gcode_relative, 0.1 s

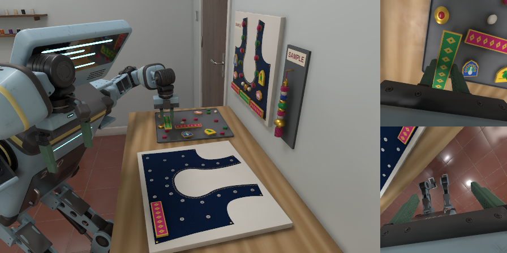R 332 -153 248, 0 0 -100, 0 -100 0, 110. L 299 442 78, 0 0 -100, 87 50 0, 31. Base. Camera 811 -576 590, -33 84 -43, 93 36 -1

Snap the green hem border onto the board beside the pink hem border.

T2 G91 G1 X6.1 Y-22.6 Z-0.1 A0.1 B0.0 C0.2 S0.7
